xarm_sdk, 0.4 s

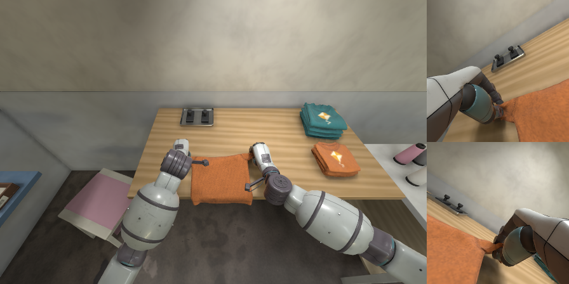R 691 -195 37, 67 3 -74, 74 3 67, 0, tips 21 50 153, 31 64 155, 6 62 155. L 665 135 32, 23 5 -97, -95 -21 -24, 0, tips 21 -50 153, 30 -68 155, 5 -65 154. Base. Head 0 48. Camera 189 0 672, 67 0 -74, 0 -100 0
right.set_servo_cartesian([690.6, -195.0, 37.3, 137.9, 0.0, 92.5])
right.set_gripper_position(0)
right.move_thumb(21.3, 50.1, 152.7)
right.move_index(30.9, 64.4, 155.0)
right.move_middle(5.8, 61.9, 154.8)
left.set_servo_cartesian([664.9, 135.0, 32.3, -166.2, -0.1, -77.8])
left.set_gripper_position(0)
left.move_thumb(20.8, -50.0, 152.8)
left.move_index(29.7, -67.9, 155.1)
left.move_middle(4.9, -65.0, 153.6)
base.move(0.0, 0.0, 0.0)
head.move(0.0, 48.0)

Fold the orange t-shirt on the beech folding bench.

right.set_servo_cartesian([690.6, -195.1, 37.3, 137.9, 0.1, 92.5])
right.set_gripper_position(460)
right.move_thumb(21.7, 14.9, 153.1)
right.move_index(29.6, 101.0, 154.8)
right.move_middle(6.2, 99.9, 154.6)
left.set_servo_cartesian([664.9, 135.1, 32.3, -166.1, -0.1, -77.8])
left.set_gripper_position(463)
left.move_thumb(21.8, -14.8, 153.5)
left.move_index(29.7, -101.3, 154.7)
left.move_middle(5.6, -100.4, 154.7)
base.move(0.0, -0.1, 0.0)
